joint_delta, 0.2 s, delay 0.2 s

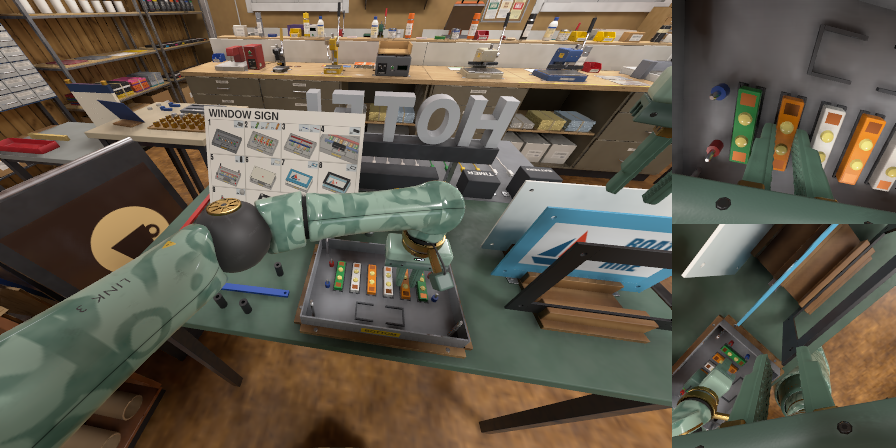R joints 156 68 -118 105 -116 136 25, 415 -379 286, 0 1 -100, -64 -77 -1, 25. L joints 91 -15 -89 67 114 -108 -72, 446 -151 22, 1 -1 -100, 14 99 -1, 17. Torso joints 260. Base. Head 0 44. Camera 179 1 449, 72 0 -69, 0 -100 0

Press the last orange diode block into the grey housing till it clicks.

R504499500500500504499500 L503500497504506495506515 T499 B500500500
